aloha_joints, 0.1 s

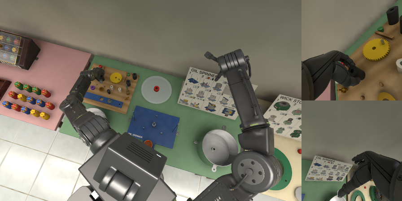R joints 133 4 -116 68 106 -69 60, 591 34 1417, 0 0 -100, 100 0 0, 81, tips 13 -10 103, 18 89 104, 3 90 105, -11 90 102, -24 88 86. L joints -12 49 12 51 72 -27 -21, 327 667 854, 0 1 -100, -87 -49 0, 32, tips 13 -16 104, 20 -61 106, 5 -61 105, -8 -34 55, -18 -33 50. Torso joints 915. Base. Camera 105 -12 2055, 27 23 -93, 71 -70 3
[-0.212, 0.853, 0.202, 0.894, 1.260, -0.473, -0.361, 0.40, 0.013, -0.016, 0.104, 0.020, -0.061, 0.106, 0.005, -0.061, 0.105, -0.008, -0.034, 0.055, -0.018, -0.033, 0.050, 2.323, 0.068, -2.027, 1.194, 1.850, -1.201, 1.050, 1.00, 0.013, -0.010, 0.103, 0.018, 0.089, 0.104, 0.003, 0.090, 0.105, -0.011, 0.090, 0.102, -0.024, 0.088, 0.086, 0.915, 0.000, 0.000, 0.000]

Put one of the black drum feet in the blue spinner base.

[-0.199, 0.847, 0.197, 0.876, 1.268, -0.468, -0.381, 0.30, 0.012, -0.020, 0.104, 0.020, -0.055, 0.106, 0.005, -0.056, 0.105, -0.008, -0.034, 0.056, -0.018, -0.032, 0.050, 2.324, 0.069, -2.027, 1.196, 1.850, -1.201, 1.050, 1.00, 0.013, -0.010, 0.103, 0.018, 0.089, 0.104, 0.003, 0.090, 0.105, -0.011, 0.090, 0.102, -0.024, 0.088, 0.086, 0.915, 0.000, 0.000, 0.000]
